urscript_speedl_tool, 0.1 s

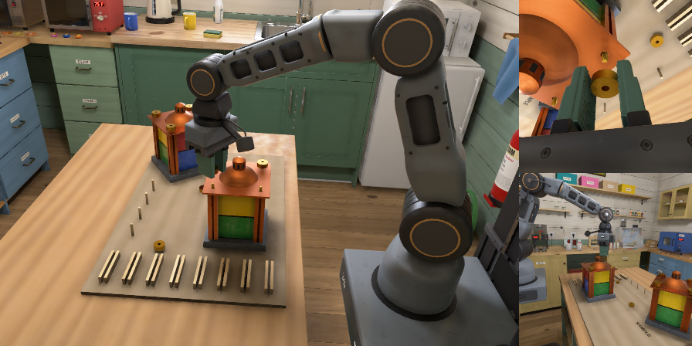R -75 439 744, -1 100 0, -61 0 -79, 23. Base. Camera 649, 3 52 86, 100 -5 0

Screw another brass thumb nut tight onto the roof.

speedl(in_tool([0.000, 0.000, 0.000, 0.00, 0.00, 0.00]), a=5)
rq_move(255)
set_base([0.000, 0.000, 0.00])
